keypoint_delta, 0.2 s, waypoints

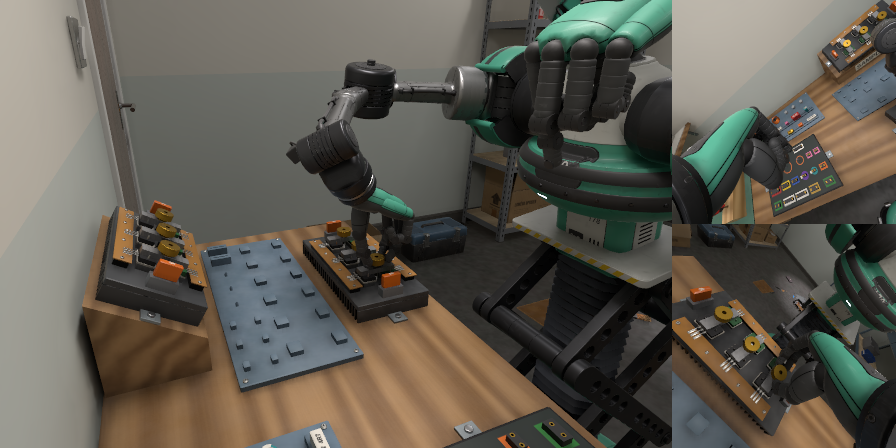R 65 314 634, 2 100 0, 78 -2 62, 23, tips 15 28 124, 24 66 125, 6 65 125, -10 40 66, -22 39 60. L 181 82 355, 0 100 0, 93 0 38, 0, tips 21 -44 81, 17 -48 125, 6 -43 74, -10 -40 66, -22 -38 60. Base. Camera 387, 0 38 93, 100 0 0

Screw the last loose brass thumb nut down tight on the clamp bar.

R500500500503500514495500489t501510497i499496499m500497499r500500497l501500497 L500500501t500500500i500500500m500500500r500500500l500500500 B500500500
